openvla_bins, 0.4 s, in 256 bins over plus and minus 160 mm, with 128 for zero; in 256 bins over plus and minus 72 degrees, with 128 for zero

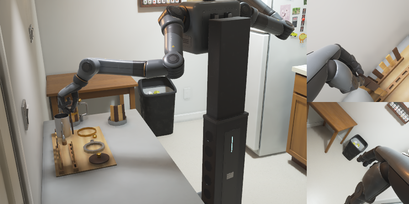R 538 -527 2164, 3 94 34, -49 -28 82, 96, tips 17 -13 122, 29 106 123, 6 107 125, -18 107 121. L -366 34 1432, 3 94 34, 100 -6 8, 0, tips 17 -38 123, 24 -56 123, 6 -54 124, -14 -43 56. Base. Camera 1603, -3 -94 -34

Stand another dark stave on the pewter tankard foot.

128 128 128 128 128 128 255 128 128 128 128 128 128 128 128 128 128 128 128 115 100 198 129 164 141 0 128 128 128 128 128 128 128 128 128 128 128 128 128 128 128
